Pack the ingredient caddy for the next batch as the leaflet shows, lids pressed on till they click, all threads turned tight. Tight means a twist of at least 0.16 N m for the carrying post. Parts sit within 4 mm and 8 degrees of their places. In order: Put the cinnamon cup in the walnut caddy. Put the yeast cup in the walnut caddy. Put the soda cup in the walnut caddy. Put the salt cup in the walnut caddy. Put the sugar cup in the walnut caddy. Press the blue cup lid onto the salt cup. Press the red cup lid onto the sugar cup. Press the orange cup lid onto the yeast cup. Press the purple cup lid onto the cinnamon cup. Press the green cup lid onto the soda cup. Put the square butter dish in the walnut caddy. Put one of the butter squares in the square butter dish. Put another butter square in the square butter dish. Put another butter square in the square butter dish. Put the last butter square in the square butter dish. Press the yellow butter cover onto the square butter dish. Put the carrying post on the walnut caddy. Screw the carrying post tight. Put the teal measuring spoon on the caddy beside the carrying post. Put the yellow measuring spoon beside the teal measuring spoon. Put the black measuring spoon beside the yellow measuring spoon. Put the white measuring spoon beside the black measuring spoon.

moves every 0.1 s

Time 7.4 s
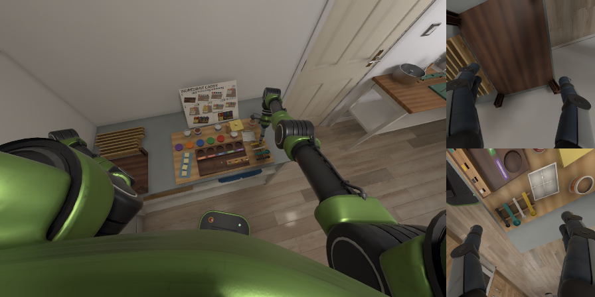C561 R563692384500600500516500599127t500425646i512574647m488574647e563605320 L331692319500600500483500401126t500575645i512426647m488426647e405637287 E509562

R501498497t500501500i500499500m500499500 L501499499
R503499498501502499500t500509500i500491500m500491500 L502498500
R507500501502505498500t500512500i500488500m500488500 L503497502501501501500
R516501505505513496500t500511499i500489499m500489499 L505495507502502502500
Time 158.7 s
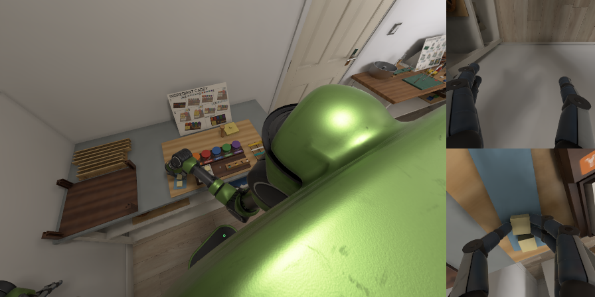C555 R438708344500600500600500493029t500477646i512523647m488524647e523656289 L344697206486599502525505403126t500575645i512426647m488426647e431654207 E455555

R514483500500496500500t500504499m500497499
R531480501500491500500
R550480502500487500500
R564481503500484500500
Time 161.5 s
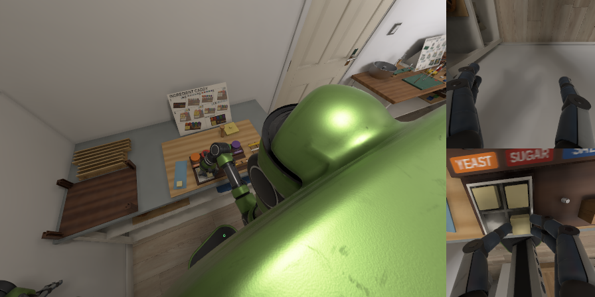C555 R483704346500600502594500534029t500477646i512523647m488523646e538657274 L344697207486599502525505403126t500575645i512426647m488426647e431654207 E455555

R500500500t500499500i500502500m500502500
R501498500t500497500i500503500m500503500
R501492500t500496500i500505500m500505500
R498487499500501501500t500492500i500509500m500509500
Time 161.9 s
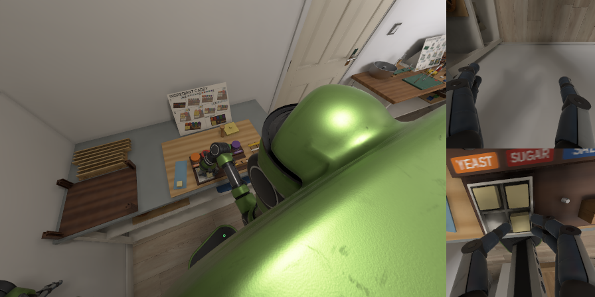C555 R483703346500600502594500534035t500474646i512525647m488526647e538657274 L344697207486599502525505403126t500575645i512426647m488426647e431654207 E455555

R487485496500502501500i500506500m500505500
R472487491500504500500
R453492485500506500500
R438497481499508500500
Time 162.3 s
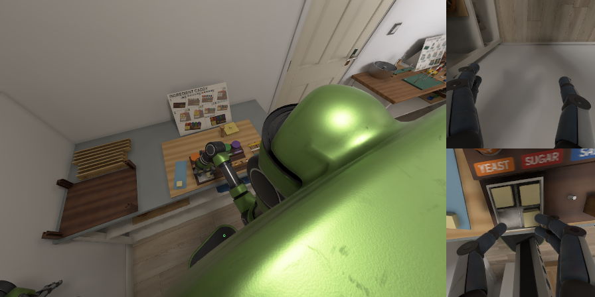C555 R476699344500600502595500531047t500468646i512531647m488531647e537657276 L344697207486599502525505403126t500575645i512426647m488426647e431654207 E455555

R428500477499509500500
R425501476499510500500
R428502477499509501500
R436503479499509501500
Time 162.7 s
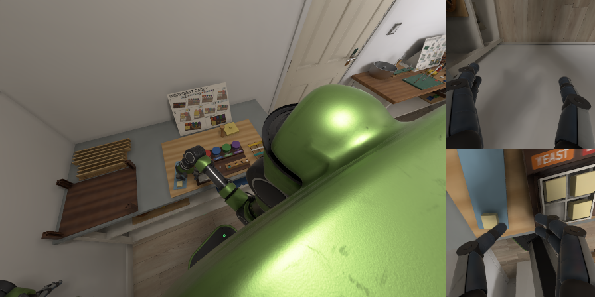C555 R453699337501600501598499521047t500468646i512531647m488531647e532657283 L344697206486599502525505403126t500575645i512426647m488426647e431654207 E455555

R453506484
R470508490500504501500
R486507495500502501500
hold
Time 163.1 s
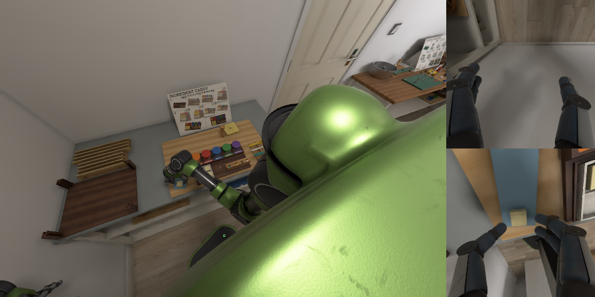C555 R440702333501600500599499515047t500468646i512531647m488531647e527657286 L344697206486599502525505403126t500575645i512426647m488426647e432654207 E455555

hold
hold
R500506500
R500512501500501501500
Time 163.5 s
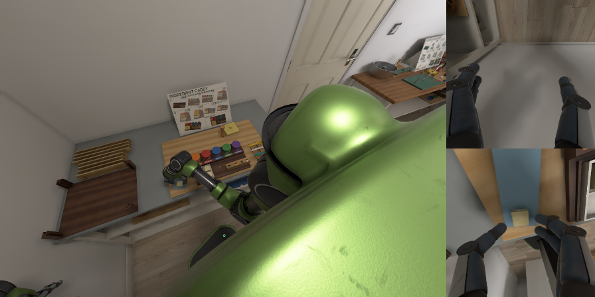C555 R440702333500600500599500515047t500468646i512531647m488531647e527657286 L344697206486599502525505403126t500575645i512426647m488426647e431654207 E455555

R500517501
R501518501
R501513500
R501507500
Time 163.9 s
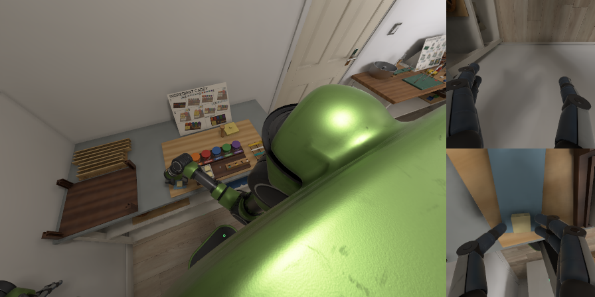C555 R439708333500600500599500514047t500468646i512531647m488531647e528657286 L344697206486599502525505403126t500575645i512426647m488426647e431654207 E455555

hold
hold
hold
Rt500505499i500495499m500496500
Rt500506500i500494500m500495500
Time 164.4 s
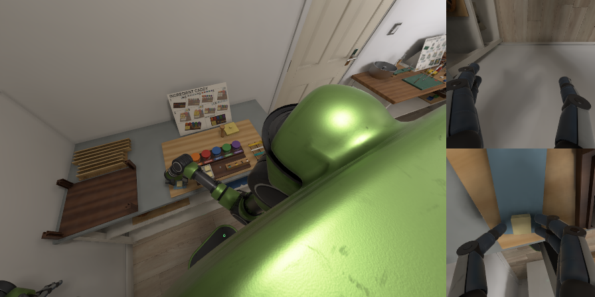C555 R439708333500600500599500514045t500469646i512530647m488530647e528657286 L344697206486599502525505403126t500575645i512426647m488426647e431654207 E455555

Rt500506500i500494500m500495500
Rt500505500i500495500m500495500
Rt500506500i500494500m500495500
Rt500506500i500494500m500495500
